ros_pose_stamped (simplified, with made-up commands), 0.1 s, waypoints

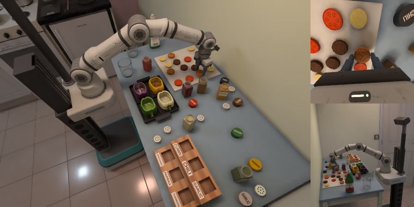R 734 -210 56, 0 0 -100, 10 -99 0, 52. Base. Camera 195 -772 787, 19 53 -83, 90 -43 -7
pose: {position: {x: 0.7336, y: -0.2095, z: 0.0559}, orientation: {x: -0.999, y: -0.050, z: 0.001, w: 0.001}}
gripper: {position: 0.0515}
base: {forward: 0.0000, left: 0.0000, turn_left: 0.000}

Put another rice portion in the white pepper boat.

pose: {position: {x: 0.7030, y: -0.2053, z: 0.0865}, orientation: {x: -0.999, y: -0.053, z: 0.000, w: 0.001}}
gripper: {position: 0.0503}
base: {forward: 0.0005, left: -0.0001, turn_left: 0.001}
